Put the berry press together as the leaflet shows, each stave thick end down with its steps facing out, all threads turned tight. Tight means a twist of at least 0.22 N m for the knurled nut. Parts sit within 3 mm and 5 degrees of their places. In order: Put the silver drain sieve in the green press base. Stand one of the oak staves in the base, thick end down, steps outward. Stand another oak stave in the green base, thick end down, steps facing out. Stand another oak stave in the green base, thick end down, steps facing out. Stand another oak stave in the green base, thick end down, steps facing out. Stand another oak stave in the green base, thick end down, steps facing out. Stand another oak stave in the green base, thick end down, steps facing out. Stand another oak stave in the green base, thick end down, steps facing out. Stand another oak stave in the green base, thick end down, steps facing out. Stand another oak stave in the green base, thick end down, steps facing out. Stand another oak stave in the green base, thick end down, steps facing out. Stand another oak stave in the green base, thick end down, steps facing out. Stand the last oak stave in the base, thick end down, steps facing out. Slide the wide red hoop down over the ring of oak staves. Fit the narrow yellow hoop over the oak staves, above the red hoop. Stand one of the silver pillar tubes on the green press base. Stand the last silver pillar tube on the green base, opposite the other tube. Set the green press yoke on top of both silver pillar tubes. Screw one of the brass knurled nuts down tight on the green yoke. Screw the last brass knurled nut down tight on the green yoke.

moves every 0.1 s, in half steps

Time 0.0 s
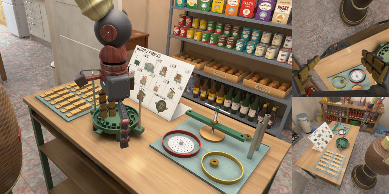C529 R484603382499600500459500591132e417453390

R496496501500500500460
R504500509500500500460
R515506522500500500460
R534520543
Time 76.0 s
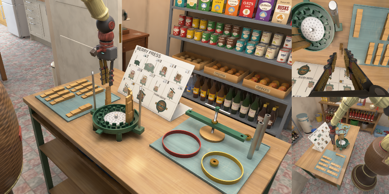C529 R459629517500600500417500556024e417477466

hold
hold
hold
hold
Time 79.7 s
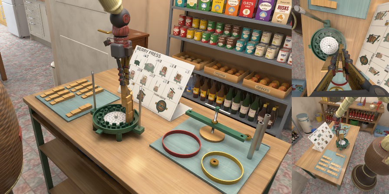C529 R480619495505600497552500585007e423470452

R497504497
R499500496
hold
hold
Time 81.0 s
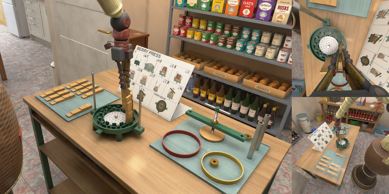C529 R481622495505600497552500586007e424472452

R499496496
hold
hold
hold
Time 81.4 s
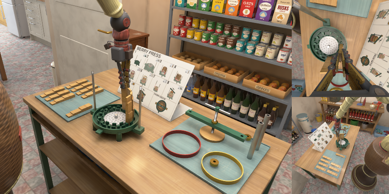C529 R481622495505600497552500586007e424472452

hold
hold
R496496500
R494496500
R494496500
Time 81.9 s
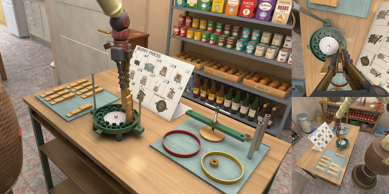C529 R480622495505600497552500586007e424472452

R497498499
R499502498
R500506496
hold
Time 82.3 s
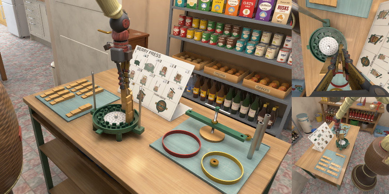C529 R480623495505600497552500586007e424472453

hold
hold
hold
R499498498501500502500
R502500495503502503500
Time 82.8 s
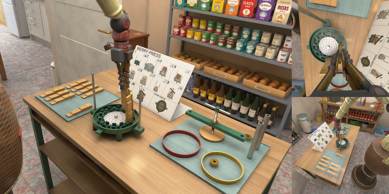C529 R480623495504600497552500585007e425473453

R504504494504502505500
R505506491504500505500
R503506492503500503500
R502502495503500503512
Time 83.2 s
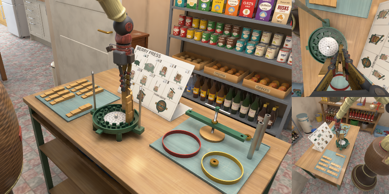C529 R481625494501600500552500585007e427474452

R501498497501500502500
hold
hold
R499496496
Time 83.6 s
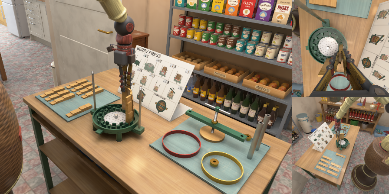C529 R482625494500600500552500585017e428475452

hold
R499494496
R499482496
R497470499500500500525
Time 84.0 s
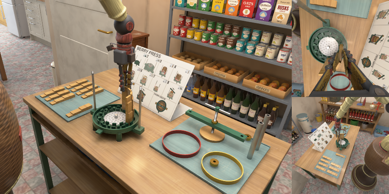C529 R482623494501600500552500585019e427474451

R487458505500498500500
R471458514499492498500
R443464535499476496500
R416478554499460496500
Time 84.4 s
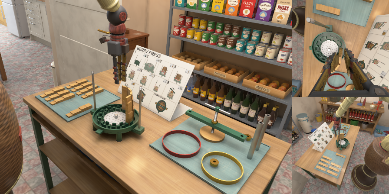C529 R473616500503600499541500591032e420468452

R404502572498448494500
R407528581498440494500
R417552584500436494500
R427564582502434493500
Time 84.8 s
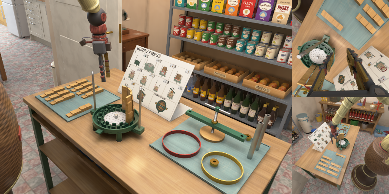C529 R453624518508600500496500600044e410470463

R433572580502434493500
R433574582503434492500
R432576585506434493500
R432574583506438493500
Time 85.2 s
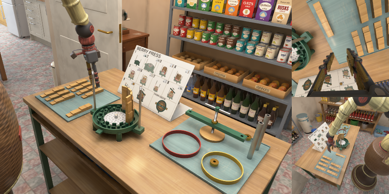C529 R438641537512599506449501586044e403482478

R435568575506446493500
R440558566507456495500
R458542547506472498500
R476524527504488500500
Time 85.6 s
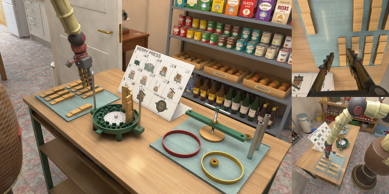C529 R427653550512599512427501568044e397494488

R490508508
R497500499
hold
hold
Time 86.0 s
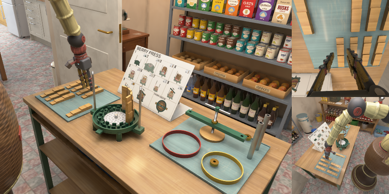C529 R426654550512598513427500568044e397496489

hold
hold
R500496500
hold
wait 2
